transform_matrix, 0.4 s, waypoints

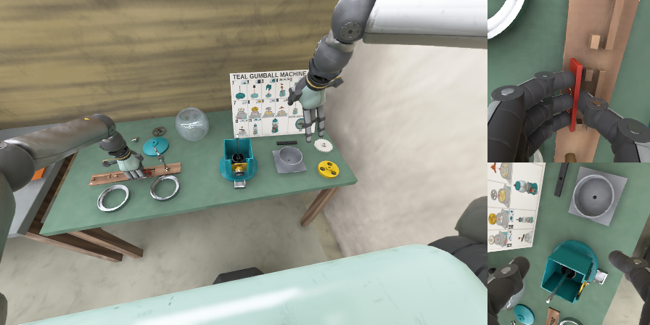R 588 -278 339, 35 -3 -94, -91 -27 -33, 78, tips 0 -49 145, 23 102 129, 0 47 147, -23 102 129. L 660 371 32, 7 0 -100, 100 4 7, 0, tips 0 14 147, 23 -3 144, 0 -3 143, -23 -3 144. Base. Camera 126 -13 726, 59 -10 -80, -17 -99 0
right matrix: 0.241 -0.906 0.347 0.588 -0.963 -0.267 -0.027 -0.278 0.117 -0.328 -0.937 0.339; gripper: 0.078; thumb: 0.000 -0.049 0.145; index: 0.023 0.102 0.129; middle: 0.000 0.047 0.147; ring: -0.023 0.102 0.129
left matrix: -0.037 0.997 0.071 0.660 0.999 0.037 -0.002 0.371 -0.005 0.071 -0.997 0.032; gripper: 0.000; thumb: 0.000 0.014 0.147; index: 0.023 -0.003 0.144; middle: 0.000 -0.003 0.143; ring: -0.023 -0.003 0.144
base: 0.000 0.000 0.000

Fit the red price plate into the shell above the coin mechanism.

right matrix: 0.241 -0.906 0.347 0.588 -0.963 -0.267 -0.026 -0.278 0.116 -0.329 -0.937 0.339; gripper: 0.079; thumb: 0.000 -0.048 0.145; middle: 0.000 0.048 0.147
left matrix: -0.037 0.997 0.071 0.660 0.999 0.037 -0.002 0.371 -0.005 0.071 -0.997 0.041; thumb: 0.000 0.008 0.145; index: 0.023 -0.003 0.143; middle: 0.000 0.000 0.142; ring: -0.023 -0.003 0.143
